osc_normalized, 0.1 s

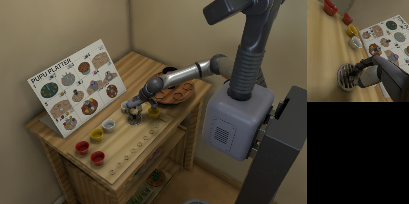R 508 -55 38, 0 0 -100, 82 58 0, 15, tips 13 25 104, 20 52 106, 5 53 105, -8 34 55. Base. Camera -109 624 975, 44 -59 -68, -80 -60 0

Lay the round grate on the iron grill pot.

[-0.003, -0.003, 0.003, 0.000, 0.000, 0.000, 0.83, 0.001, 0.013, 0.000, 0.000, -0.016, 0.000, 0.000, -0.011, 0.000, 0.000, 0.000, 0.000, 0.000, 0.000, 0.000]
